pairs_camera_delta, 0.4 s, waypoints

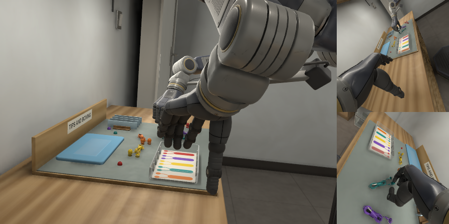R 1 64 1054, -9 98 19, -44 13 -89, 8, tips 18 31 106, 18 63 108, 7 44 74, -10 41 66, -21 40 59. L 43 74 481, -13 91 39, 28 41 -87, 96, tips 15 12 123, 21 -106 124, 4 -106 125, -13 -107 122, -28 -104 102. Base. Camera 313, 8 -98 -21

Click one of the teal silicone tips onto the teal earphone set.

R: position x=-21 y=-6 z=+4 rotation rx=-2.6 ry=+23.0 rz=+4.9 thumb thumb_x=+0 thumb_y=+0 thumb_z=+0 index index_x=+0 index_y=+0 index_z=+0 middle middle_x=+0 middle_y=+0 middle_z=+0 ring ring_x=+0 ring_y=+0 ring_z=+0 little little_x=+0 little_y=-1 little_z=+0 | L: position x=+0 y=+0 z=+0 | base forward=+0 left=+0 turn_left=+0.0
